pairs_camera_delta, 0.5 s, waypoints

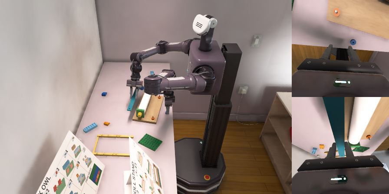R -89 -2 1753, -9 99 13, 98 11 -15, 27. L 152 90 1692, 1 80 60, 4 -60 80, 51. Base. Camera 1177, -1 -80 -60

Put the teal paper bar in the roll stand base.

R: position x=+144 y=+12 z=+9 rotation rx=-0.2 ry=+1.4 rz=+0.8 grip=-27 | L: position x=+0 y=+1 z=-1 rotation rx=-0.2 ry=+0.0 rz=+0.0 | base forward=+0 left=+0 turn_left=+0.0
